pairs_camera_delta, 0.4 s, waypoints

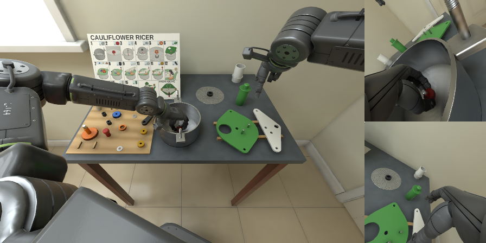R 243 -111 467, 0 66 75, 40 -69 61, 81, tips 13 -11 103, 20 89 104, 5 90 105, -9 34 56, -18 32 50. L -13 27 615, 4 64 77, -92 31 -22, 21, tips 13 -23 104, 20 -57 105, 5 -57 105, -9 -36 47, -18 -35 43. Base. Head 23 49. Camera 501, 0 -66 -75

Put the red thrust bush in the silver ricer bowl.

R: position x=+0 y=+0 z=+0 rotation rx=+0.1 ry=+0.0 rz=+0.0 thumb thumb_x=+0 thumb_y=+0 thumb_z=+0 index index_x=+0 index_y=+0 index_z=+0 middle middle_x=+0 middle_y=+0 middle_z=+0 ring ring_x=+0 ring_y=-1 ring_z=+1 little little_x=+0 little_y=+0 little_z=+0 | L: position x=-1 y=-8 z=-8 rotation rx=-0.5 ry=-0.5 rz=+0.3 grip=+14 thumb thumb_x=+0 thumb_y=+10 thumb_z=+0 index index_x=+0 index_y=-8 index_z=+0 middle middle_x=+0 middle_y=-8 middle_z=+0 ring ring_x=+0 ring_y=+1 ring_z=+3 little little_x=+1 little_y=+1 little_z=+1 | base forward=+0 left=+0 turn_left=+0.0
